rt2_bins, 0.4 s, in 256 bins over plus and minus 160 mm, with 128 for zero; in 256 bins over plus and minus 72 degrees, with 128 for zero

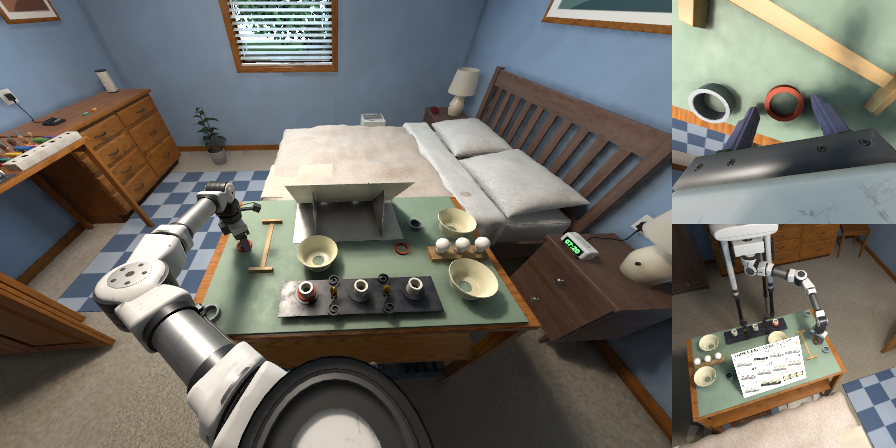R 782 337 37, 0 0 -100, -76 -64 0, 73. Base. Head 0 45. Camera 251 0 658, 71 0 -71, 0 -100 0

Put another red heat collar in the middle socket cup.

0 128 128 123 128 128 128 87 128 128 128 128 128
